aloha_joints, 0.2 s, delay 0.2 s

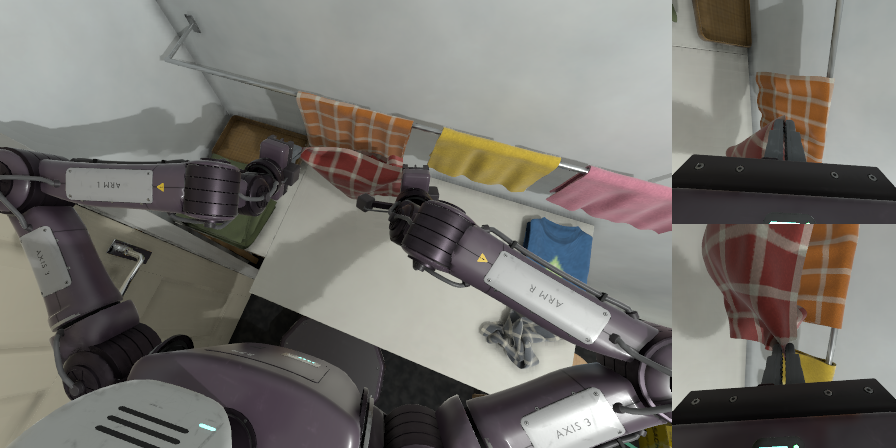R joints 109 55 -95 129 -71 -32 62, 539 -156 396, 78 8 -62, 62 10 78, 4. L joints 115 40 -95 126 -80 -30 75, 534 99 423, 79 -6 -61, 60 -15 78, 2. Torso joints 822. Base. Camera 218 -125 988, 29 16 -94, 24 -97 -9
[2.000, 0.692, -1.650, 2.191, -1.402, -0.522, 1.306, 0.02, 1.907, 0.962, -1.658, 2.253, -1.235, -0.564, 1.077, 0.03, 0.822, 0.000, 0.000, 0.000]

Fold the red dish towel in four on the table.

[2.129, 0.616, -1.719, 2.168, -1.439, -0.481, 1.540, 0.03, 1.948, 0.931, -1.634, 2.271, -1.321, -0.587, 1.258, 0.01, 0.821, 0.000, 0.000, 0.000]
